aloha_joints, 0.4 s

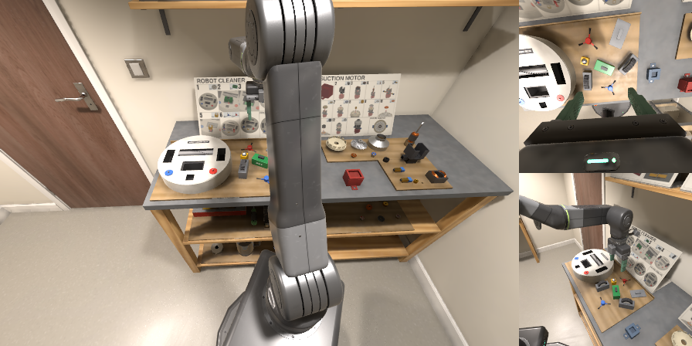R joints -37 35 65 0 80 13, 538 283 264, 0 0 -100, 42 -91 0, 83. Torso joints 491. Base. Camera -95 32 683, 63 26 -73, 38 -92 0
[-0.653, 0.610, 1.143, -0.004, 1.388, 0.222, 0.75, 0.491, 0.000, 0.000, 0.000]

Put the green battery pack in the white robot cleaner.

[-0.653, 0.655, 1.186, 0.000, 1.303, -0.067, 0.26, 0.491, 0.000, 0.000, 0.000]
